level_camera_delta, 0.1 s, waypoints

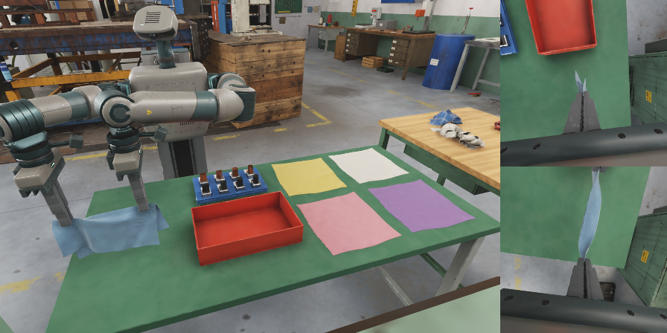R -464 445 518, 0 100 1, 27 1 -96, 2. L -289 443 567, 0 100 0, 27 0 -96, 2. Base. Camera 653, -1 51 86, 100 3 0

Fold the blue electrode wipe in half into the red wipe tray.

R509494502500501500499 L509494502501501500498 B500500500
